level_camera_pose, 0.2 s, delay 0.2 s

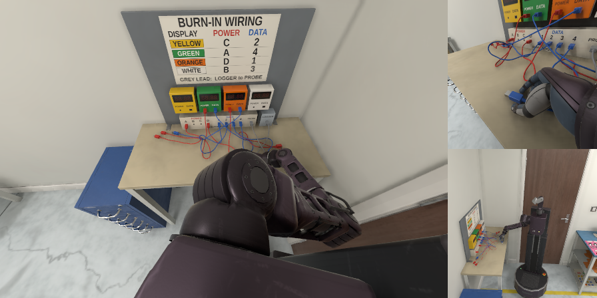R 78 598 366, -65 71 -27, -39 0 92, 16, tips 13 20 104, 13 59 106, 5 37 62, -8 34 55, -18 32 50. Base. Head -78 52. Camera 609, 0 79 61, 100 0 0
R520650342435571473461500592016t500500500i500500500m500500500r500500500l500500500 B500500500 E500500

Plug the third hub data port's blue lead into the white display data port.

R520650341435571473461500592005t500507500i500491500
